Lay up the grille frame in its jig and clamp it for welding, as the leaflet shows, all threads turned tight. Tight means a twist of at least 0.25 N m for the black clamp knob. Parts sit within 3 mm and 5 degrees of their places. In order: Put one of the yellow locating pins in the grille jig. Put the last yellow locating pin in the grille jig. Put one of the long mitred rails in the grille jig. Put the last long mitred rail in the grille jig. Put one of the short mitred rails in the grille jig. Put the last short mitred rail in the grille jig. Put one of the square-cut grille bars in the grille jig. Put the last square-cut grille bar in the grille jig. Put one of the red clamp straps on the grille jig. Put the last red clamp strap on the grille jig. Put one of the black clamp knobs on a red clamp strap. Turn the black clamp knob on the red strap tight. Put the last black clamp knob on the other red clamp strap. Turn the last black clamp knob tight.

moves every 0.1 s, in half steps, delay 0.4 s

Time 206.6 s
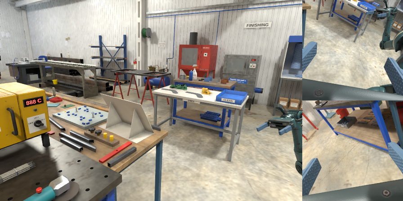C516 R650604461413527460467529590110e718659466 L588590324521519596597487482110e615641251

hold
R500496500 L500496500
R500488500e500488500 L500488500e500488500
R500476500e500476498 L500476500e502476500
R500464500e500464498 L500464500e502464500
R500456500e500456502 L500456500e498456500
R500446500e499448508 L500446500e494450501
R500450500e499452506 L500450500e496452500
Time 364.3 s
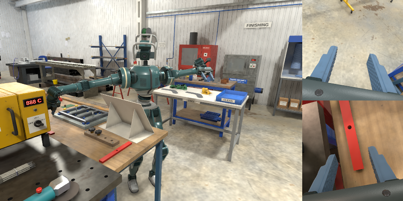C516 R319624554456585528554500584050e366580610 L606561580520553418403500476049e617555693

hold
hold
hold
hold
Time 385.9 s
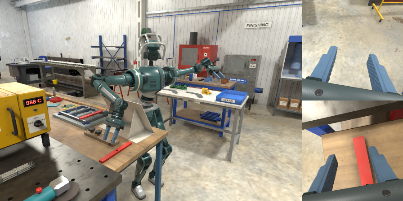C516 R441633477472585455415500553051e410560554 L639561606542554427413500450049e617555718

R512512523
R523528549
R531550570498502500500
R532564574
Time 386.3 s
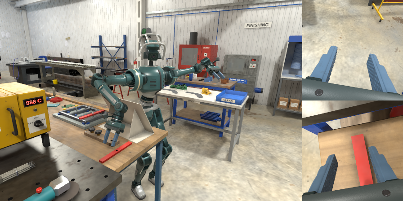C516 R441636477472585455415500553051e411559553 L639561606542553427413500450049e617555718

R522566553
R512558521
R504544504
R500530500
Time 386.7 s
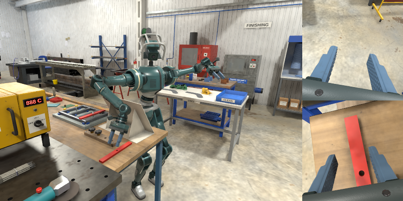C516 R446644489471584455416500554051e410562554 L639561606542553427413500450049e617555718

R500514500
hold
hold
hold
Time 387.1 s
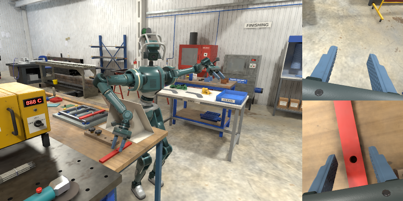C516 R448656493471584455416500554051e418559549 L639561606542554427413500450049e617555718

R500500500
R500500500502500500460
R500500500500500500460
R500500500500500500460
R500500500500500500462
hold
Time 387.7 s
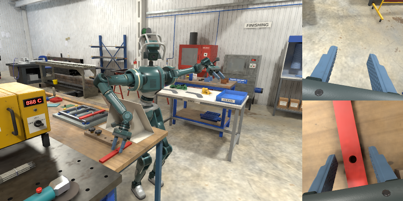C516 R448657494471585455416500554051e418559549 L639561606542553427413500450049e617555718

hold
hold
hold
R498470500
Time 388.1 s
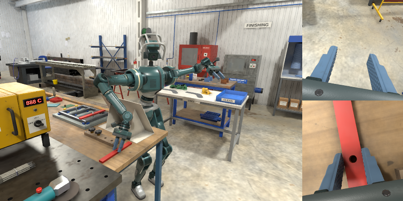C516 R449657494471585455416500554030e418559549 L639561606542553427413500450049e617555718

R498436498
R503404488498498500500e434550549
R504384478498494500500
R505382456500486500500
R505386434498478500500
R508386422498472502500
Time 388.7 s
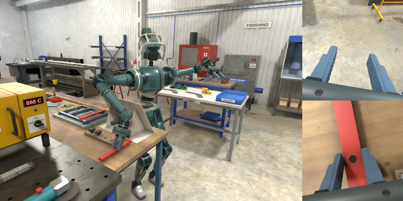C516 R448651493471585456416500554030e413560552 L639561605542554427413500450049e617555718

R514386427498468502500
R523380456496466502500
R532376498496466502500
R537376530498468500500
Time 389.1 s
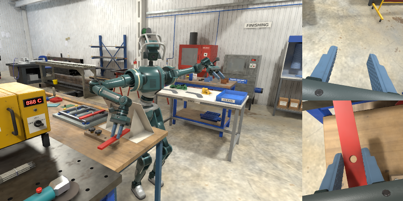C516 R449628484477585454411500545030e405570558 L639561606542553427413500450049e617555718

R539380551498470500500
R539388563498472502500
R537396568498474502500
R530418560500478500500
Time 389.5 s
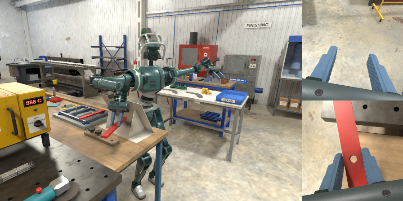C516 R455600476490585448402500518030e407561557 L639561605542554427413500450049e617555718

R521442545500486500500
R513468526500494500500
R505486511498498500500
hold
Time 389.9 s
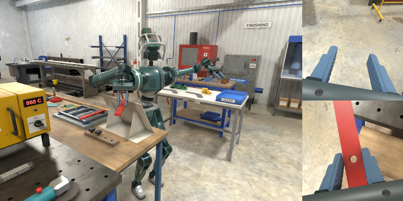C516 R462580487500585447400500500030e406560558 L639561606542554427413500450049e617555718

R500498500
hold
B500500497
B499500491
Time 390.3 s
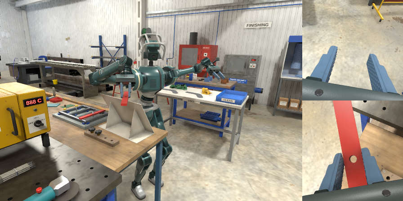C516 R465572493504585447400500493030e406558559 L639561606542554427413500450049e617555718

B498500483
B496499475
B495499467
B495499459
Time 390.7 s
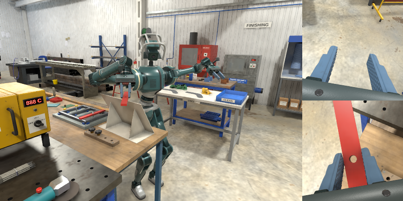C516 R465572493504585447400500493030e406558559 L639561605542554427413500450049e617555718

B494500453
B493499447
B492499441
B492499435
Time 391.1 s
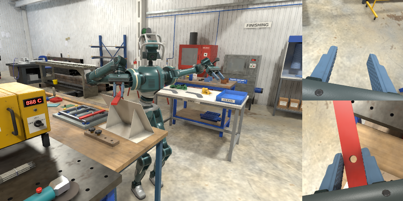C516 R452572496500585447400500500030e398558566 L633561596537554424410500457049e620555710

B491499431
B490499427
B490499423
B490499420
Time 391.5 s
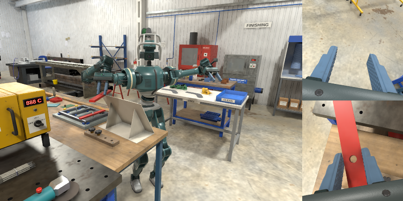C516 R424572507492585448401500516030e382558585 L619561577524554419404500471049e624555691

B490499419
B489499418
B489499417
B489499417
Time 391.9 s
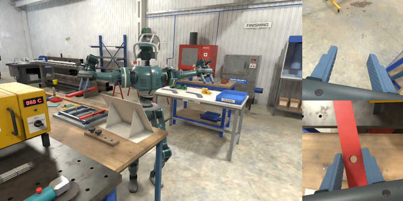C516 R390572529480585451407500537030e365558614 L595561555506554416400500493049e625555665

B489499418
B489499420
B490499422
B491499425
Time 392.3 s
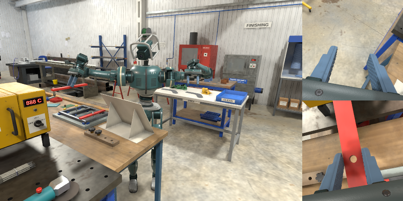C516 R357572563469585457419500559030e355558651 L562561537485554417402500518049e619555637

B491499429
B491499434
B492500440
B493500445
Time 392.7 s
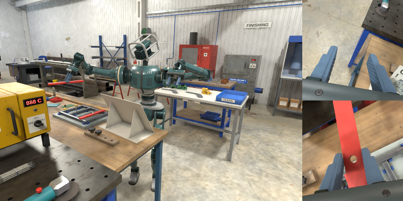C516 R334572602459585466436500577030e353558689 L527561528466554423409500541049e606555611

B494499451
B495499458
B495499466
B496499473
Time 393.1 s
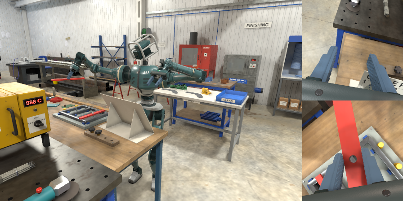C516 R323572639453585475453500588030e359558720 L497561527451554431419501559049e591555592

B497500480
B499500488
hold
hold
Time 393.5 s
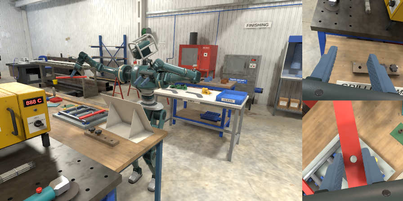C516 R320573663451585481465500594030e366558738 L478561529442554438427501569049e579555582

hold
hold
hold
R502496498500498500500
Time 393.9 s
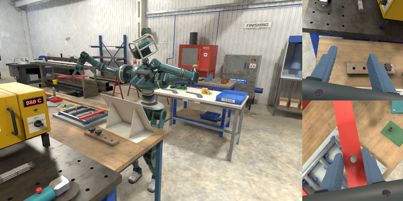C516 R320572670450585483469500595030e369558744 L472561530440554441430500572049e575555579

R508498485500486500500
R515502469500470502500
R522522450500454502500
R525546440500442502500
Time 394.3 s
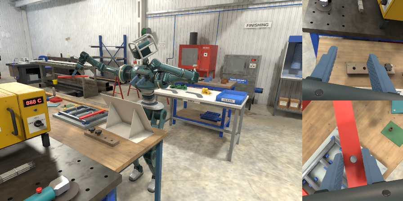C516 R320572670450585483468500595030e369558744 L472561530440554441430500572049e576555579

R524578444500446500500
R521600454500456500500
R514612467500468502500
R511614477500478502500
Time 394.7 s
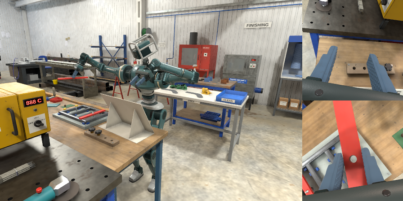C516 R323577662456585471445500583030e369559744 L472561530440553441430500572049e576555579

R510616483500486500500e508546505
R507616487500490500500e508530505
R505614492500492500500e506524503
R502606496
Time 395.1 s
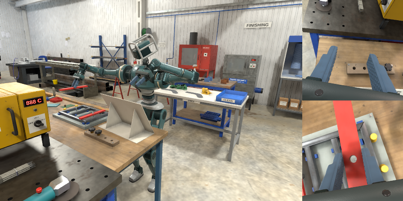C516 R326599653466585459422500563030e369571744 L472561530440554441430500572049e576555579

R502582498
R502552498500500500500
R502522500
R502504500
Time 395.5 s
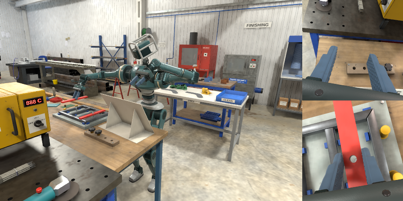C516 R328625651470585456418500557030e370579745 L472561530440554441430500572049e576555579

hold
hold
R500496500
hold
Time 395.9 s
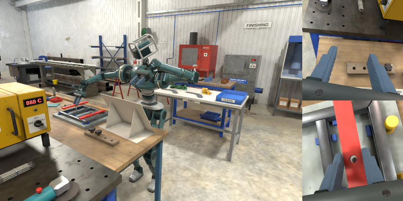C516 R328635651470585457418499557030e370581745 L472561530440554441430500572049e576555579

hold
R502500502500498498500
R502504502
R500504502
R500504500
R500506500
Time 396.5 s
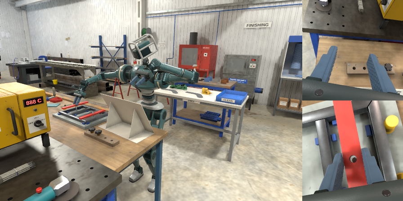C516 R328636651470585457417500556030e370581745 L472561530440554441430500572049e576555579

R500506500
R500506500
R502506500
R502506500
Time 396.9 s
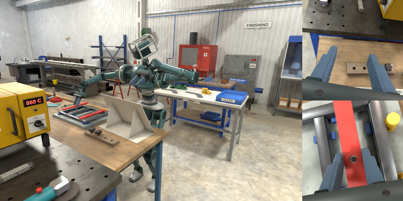C516 R328638651471585457417500556030e370582745 L472561530440554441430500572049e576555579

R500502500
R500498500
hold
hold
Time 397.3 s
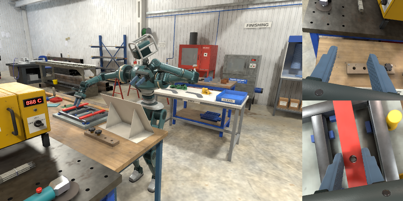C516 R328640652471585457417500556030e371583745 L472561530440554441430500572049e576555579

hold
hold
R500494498
hold
hold
R502496500
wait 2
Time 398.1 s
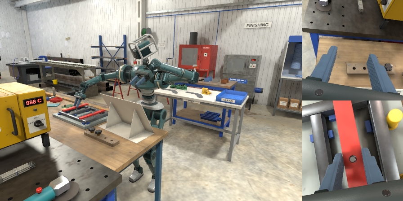C516 R328641651471585457417500556030e371584745 L472561530440554441430500572049e576555579

R502500500
R502504500
R502508500
R502506500
R502506500
R502506500
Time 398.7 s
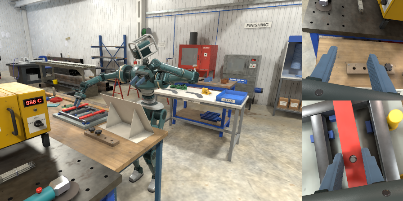C516 R328641651471585457417500556030e371584745 L472561530440554441430500572049e576555579

R500506500
R500506500
hold
hold
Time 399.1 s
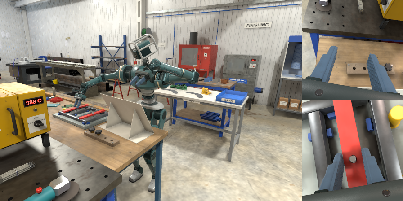C516 R328643651471585457417500556030e371586744 L472561530440554441430500572049e576555579

hold
R500496500
hold
hold
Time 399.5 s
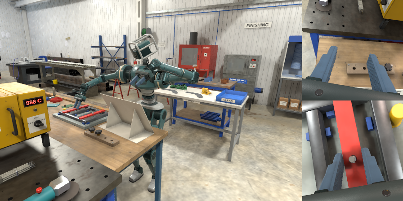C516 R328645651471585457417500556030e371587744 L472561530440554441430500572049e576555579

hold
hold
hold
hold
R502496500
R500500500500500500512
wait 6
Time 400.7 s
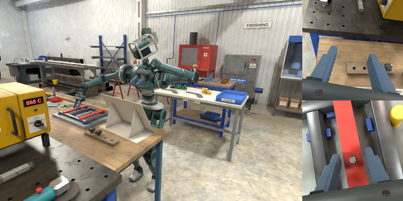C516 R328644651471585456417500556042e371587744 L472561530440553441430500572049e576555579

hold
hold
R502502502
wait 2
R500496500
R500474500
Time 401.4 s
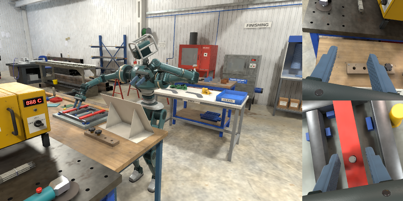C516 R328645652471585457417500556042e371587744 L472561530440553441430500572049e576555579

R502450496
R516422484502492498500
R530412469506484497505
R541432456511478495500e486546458
